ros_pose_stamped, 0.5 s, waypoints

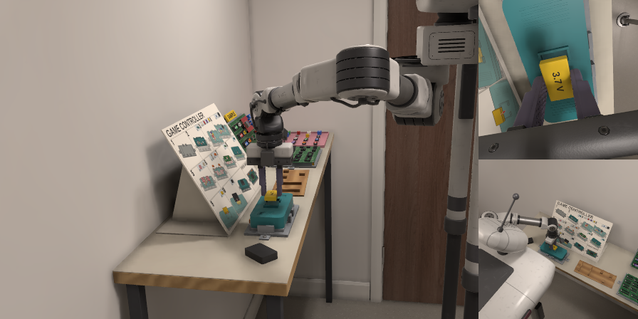R 588 63 82, 0 0 -100, -100 -4 0, 29. Base. Camera 328 1249 483, 27 -93 -25, -96 -26 -6
pose: {position: {x: 0.5884, y: 0.0632, z: 0.0822}, orientation: {x: 0.720, y: -0.694, z: 0.000, w: 0.002}}
gripper: {position: 0.0289}
base: {forward: 0.0000, left: 0.0000, turn_left: 0.000}

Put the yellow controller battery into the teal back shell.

pose: {position: {x: 0.5882, y: 0.0619, z: 0.0803}, orientation: {x: 0.717, y: -0.697, z: 0.001, w: 0.002}}
gripper: {position: 0.0241}
base: {forward: -0.0002, left: 0.0001, turn_left: 0.000}
